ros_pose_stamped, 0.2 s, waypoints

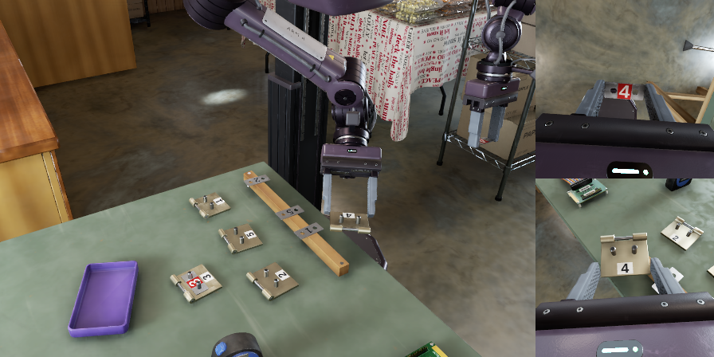R 477 -386 80, 59 -56 -58, -67 -74 3, 69. L 532 -62 144, 15 -10 -98, -8 -99 9, 54. Camera 974 -957 636, -66 51 -55, 61 79 0
right_pose: {position: {x: 0.4770, y: -0.3859, z: 0.0799}, orientation: {x: 0.832, y: -0.315, z: 0.420, w: 0.177}}
right_gripper: {position: 0.0695}
left_pose: {position: {x: 0.5322, y: -0.0619, z: 0.1442}, orientation: {x: 0.995, y: -0.035, z: 0.075, w: 0.049}}
left_gripper: {position: 0.0544}

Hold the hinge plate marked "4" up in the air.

right_pose: {position: {x: 0.4861, y: -0.3353, z: 0.0846}, orientation: {x: 0.850, y: -0.249, z: 0.438, w: 0.151}}
right_gripper: {position: 0.0566}
left_pose: {position: {x: 0.5326, y: -0.0615, z: 0.1439}, orientation: {x: 0.995, y: -0.035, z: 0.074, w: 0.049}}
left_gripper: {position: 0.0456}
